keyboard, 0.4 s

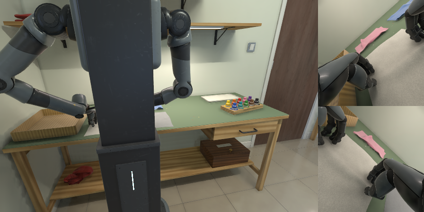R -256 472 957, 0 100 1, -29 -1 96, 19, tips 16 25 124, 25 62 125, 6 59 124, -13 56 121. L -443 472 932, 2 100 1, 12 1 -99, 20, tips 16 -32 124, 25 -66 124, 6 -71 125, -14 -58 121. Base. Camera 489, -1 36 93, 100 2 0

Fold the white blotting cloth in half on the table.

R> a1 f1 x8 index 0 -5 0 middle 0 -6 0 ring 1 -6 -1 L> r1 s1 i1 x12 thumb 1 -7 -2 index 0 5 -1 middle 0 4 -1 ring -1 -6 0
